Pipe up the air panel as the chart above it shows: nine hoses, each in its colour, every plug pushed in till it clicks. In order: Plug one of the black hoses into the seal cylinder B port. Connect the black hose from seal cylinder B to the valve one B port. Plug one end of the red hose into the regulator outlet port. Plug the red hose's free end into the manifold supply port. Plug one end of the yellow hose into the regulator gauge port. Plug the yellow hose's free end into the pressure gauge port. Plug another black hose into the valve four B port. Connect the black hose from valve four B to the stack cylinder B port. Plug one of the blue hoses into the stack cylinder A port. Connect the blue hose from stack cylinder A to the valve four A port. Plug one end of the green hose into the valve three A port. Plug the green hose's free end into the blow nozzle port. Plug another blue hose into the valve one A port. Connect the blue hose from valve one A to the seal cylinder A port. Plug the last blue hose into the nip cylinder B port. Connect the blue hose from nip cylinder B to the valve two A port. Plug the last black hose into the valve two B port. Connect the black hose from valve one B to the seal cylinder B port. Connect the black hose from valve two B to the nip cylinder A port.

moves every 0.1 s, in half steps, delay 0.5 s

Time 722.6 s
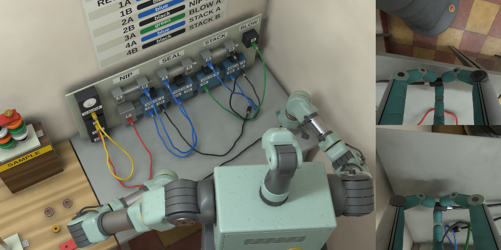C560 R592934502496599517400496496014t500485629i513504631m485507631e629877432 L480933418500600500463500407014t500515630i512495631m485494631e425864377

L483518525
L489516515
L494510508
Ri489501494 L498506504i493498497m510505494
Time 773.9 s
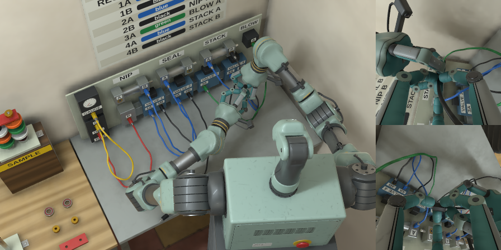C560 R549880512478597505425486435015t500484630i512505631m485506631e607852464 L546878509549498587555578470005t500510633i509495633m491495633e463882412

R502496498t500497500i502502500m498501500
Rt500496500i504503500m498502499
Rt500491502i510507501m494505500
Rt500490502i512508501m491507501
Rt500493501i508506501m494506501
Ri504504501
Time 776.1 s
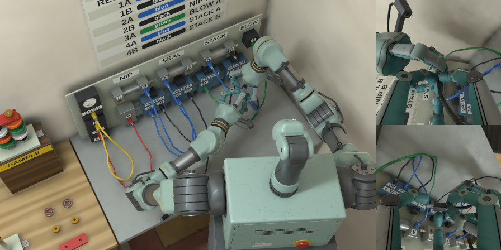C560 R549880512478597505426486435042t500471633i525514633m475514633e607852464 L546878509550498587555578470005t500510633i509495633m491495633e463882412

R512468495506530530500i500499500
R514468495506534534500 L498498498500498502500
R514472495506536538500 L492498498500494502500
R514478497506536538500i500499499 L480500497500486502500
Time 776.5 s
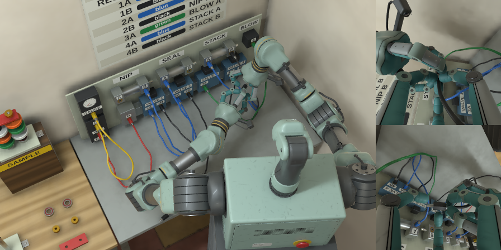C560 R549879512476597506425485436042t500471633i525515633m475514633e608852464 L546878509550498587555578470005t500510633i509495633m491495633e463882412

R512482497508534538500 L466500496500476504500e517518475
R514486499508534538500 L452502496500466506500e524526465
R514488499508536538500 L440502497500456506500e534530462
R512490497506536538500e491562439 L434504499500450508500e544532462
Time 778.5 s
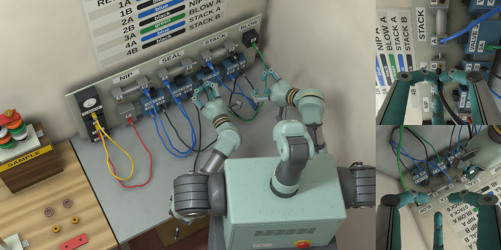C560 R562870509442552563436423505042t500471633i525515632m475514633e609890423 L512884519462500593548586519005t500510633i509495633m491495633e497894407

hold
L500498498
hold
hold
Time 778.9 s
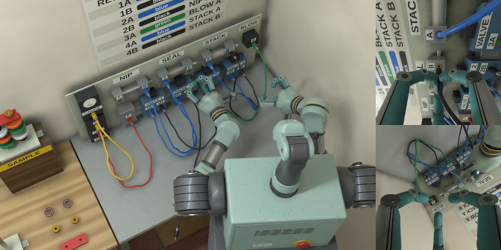C560 R570873503454557568438424521042t500471633i525515632m475514633e608892418 L506886527453499588544586524005t500510633i509495633m491495633e499891413

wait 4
L498496500
L496498504
L492498508502500502500
L491498510
L491496510
L494496508
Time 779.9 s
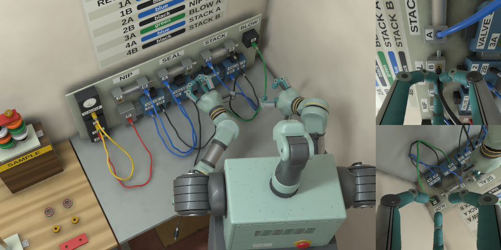C560 R570874503455558568438425523042t500471633i525515632m475514633e608892417 L505886527453500588544586524005t500510633i509495633m491495633e499891413

L494496508
Lt500487490i482511484m517510485
Lt500486489i480512482m519511483
Lt500484487i478513479m521512480
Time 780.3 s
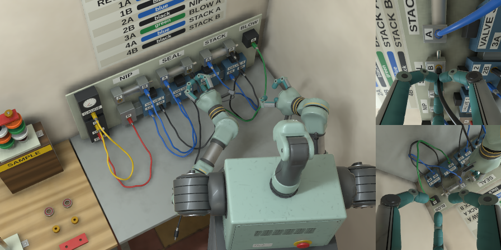C560 R570874503455558568438425523042t500471633i525515632m475514633e608892417 L504886528453499588543587525005t500510633i509495633m491495633e499891414

Li478513478m522512479
hold
L500498498
hold
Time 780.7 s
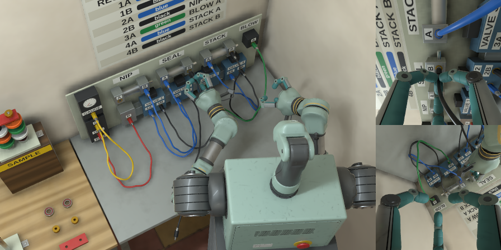C560 R570874502455558568438425523042t500471633i525515632m475514633e608892417 L504886529453498588543587525005t500510633i509495633m491495633e498890415

hold
hold
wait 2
L498496500t500487490i482511484m518510485
Lt500488491i483510485m517509486
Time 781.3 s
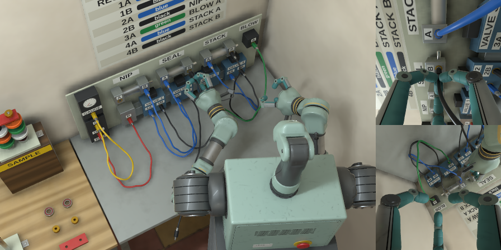C560 R570874503455558568438425523042t500471633i525515632m475514633e608892417 L504886529453498588543587525005t500510633i509495633m491495633e498890415

L496494500
L496494502t500486490i481511483m518510484
L494494504500502500500t500485488i479512480m520511481
Lt500483487i478513478m522512479
L494496506
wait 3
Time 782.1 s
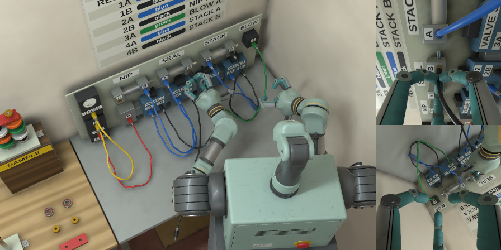C560 R570874503455558568438425523042t500471633i525515632m475514633e608892417 L504886529453499588543587525005t500510633i509495633m491495633e498890415

L496496502
L496496500
L498496496
L498496494
hold
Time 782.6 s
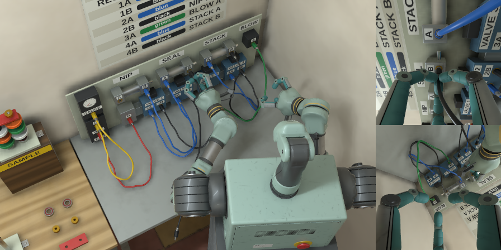C560 R570874503455558568438425523042t500471633i525515632m475514633e608892417 L504886529454499589544587524005t500510633i509495633m491495633e498890415

Lt500485488i479512480m520512481
L500496496t500488491i483510485m517509486
hold
hold
hold
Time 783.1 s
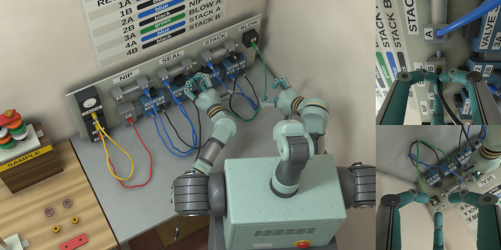C560 R570874503455558568438425523042t500471633i525515632m475514633e608892418 L504886529454499589544587524005t500510633i509495633m491495633e498891415

hold
L498496498
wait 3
L496496500
L496496502
L496496504
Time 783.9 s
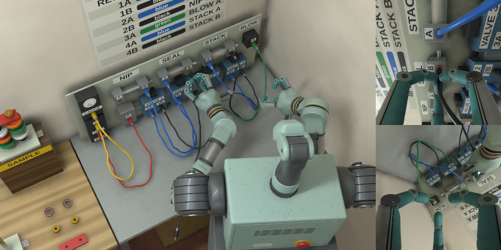C560 R570874503455558568438425523042t500471633i525515632m475514633e608892417 L504886529454499589544587524005t500510633i509495633m491495633e498891415

L494496506t500486490i481511483m518510484
Lt500485488i479512480m520511481
L494496506t500483487i478513478m522512479
hold
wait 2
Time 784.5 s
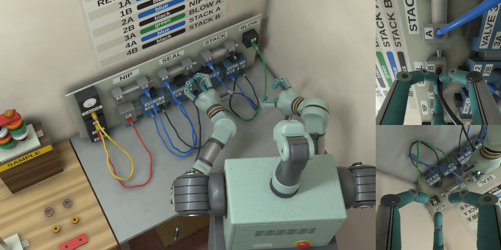C560 R570874503455558568438425523042t500471633i525515632m475514633e608892417 L504886529454499589544587524005t500510633i509495633m491495633e497891415

L492496508
L489496513
L485494519
L483494523
L481492525
L476492529
L474492533
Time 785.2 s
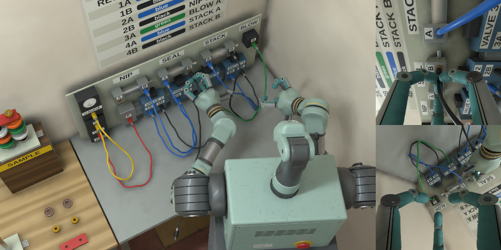C560 R571874503455558568438425523042t500471633i525515632m475514633e608892417 L504886529454499589544587524005t500510633i509495633m491495633e497890415

L472492535
hold
L477490527
L477490527502498500500
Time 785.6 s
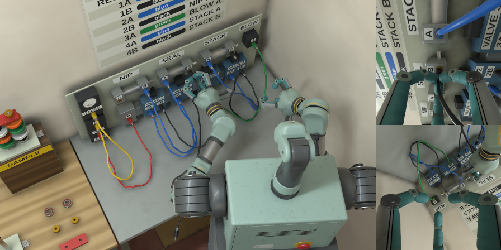C560 R571873502455558568438425523042t500471633i525515632m475514633e608892418 L503886530454499589544587524005t500510633i509495633m491495633e497890417

hold
hold
hold
L487492509
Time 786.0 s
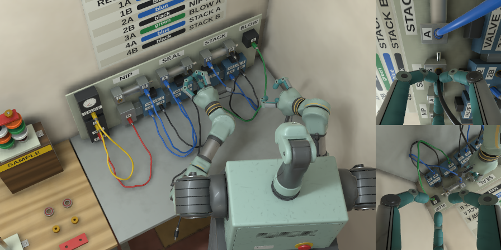C560 R571873502454558568438425523042t500471633i525515632m475514633e608892418 L502886532454499589544587523005t500511632i509495632m490495632e497889418

L496496496
L498496494
L498496494t500483488i478513480
L498496494t500491492i486508487m514508487
Lt500506498i502499496m498499496
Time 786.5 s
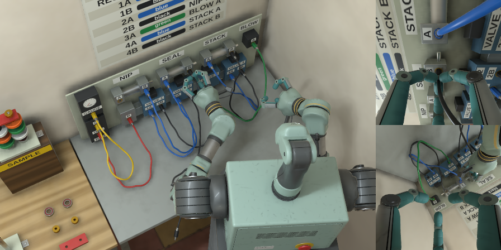C560 R571873502454557568438425522042t500471633i525515632m475514633e608892418 L502886532454499589544587524005t500511632i509495632m490495632e497889418

Lt500516500i514492499m486492499
Lt500519502i517489501m483489501
Li516490502
Lt500506500i507495501m493496501
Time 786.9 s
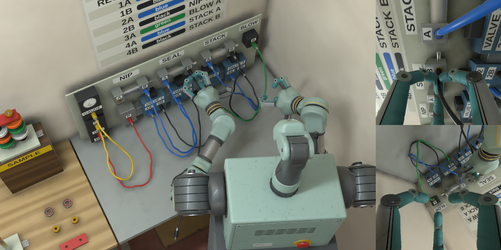C560 R570874503454558568438425523042t500471633i525515632m475514633e608892418 L503886532454499589544587524005t500510633i509495633m490495633e497890417

Lt500501499i502499500m498499500
Lt500499499
hold
hold
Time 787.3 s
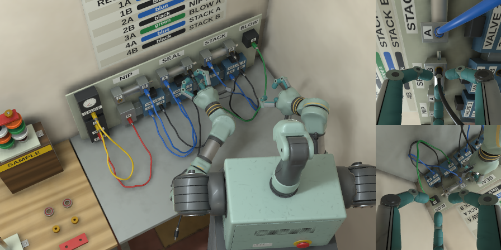C560 R570874503455558568438425523042t500471633i525515632m475514633e608892417 L502886531453499588544587524034t500526633i521488632m479488632e497890417

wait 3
L500496496
L502496492
L507496486
L517492477500502500500
L526484469500504500500
L536468466500510498500
L542454464502516498500
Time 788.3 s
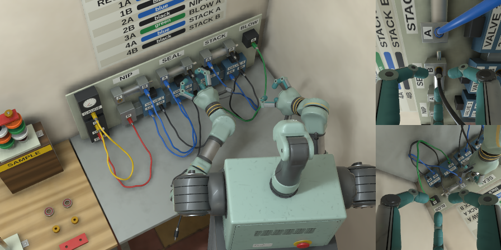C560 R570874503455558568438425523042t500471633i525515632m475514633e608892417 L502886531453499588544587524042t500529633i525485632m475486632e497890417

L544442464508526496500
L542438462512536495500
L536440460516542493500
L534446456518546491500
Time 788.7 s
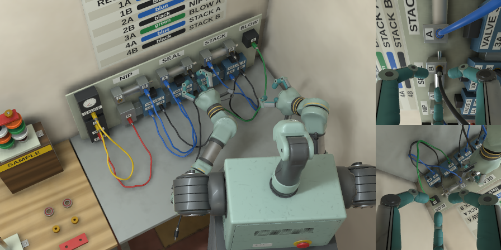C560 R570874503455558568438425523042t500471633i525515632m475514633e608892417 L504886529454499589544587524042t500529633i525485632m475486632e498891414

L530458454517546487500
L531474452515548483500
L531486452511548481500
L529494449507548478500
